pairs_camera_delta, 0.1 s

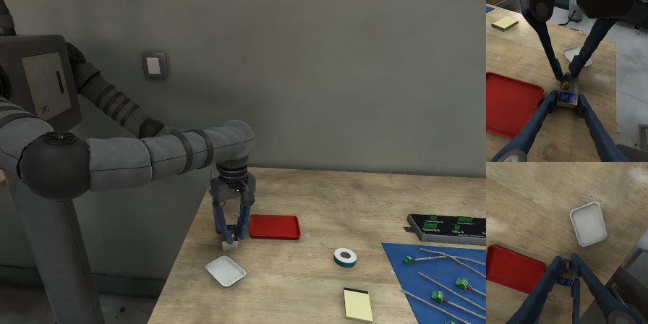R -22 183 768, 0 92 40, -86 20 -46, 18. L -37 178 833, 5 93 -35, -100 3 -7, 39. Camera 528, 0 -91 -41

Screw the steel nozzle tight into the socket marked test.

R: position x=+3 y=-1 z=+2 rotation rx=+0.0 ry=-21.4 rz=-9.6 grip=-8 | L: position x=+0 y=+0 z=+0 grip=-13
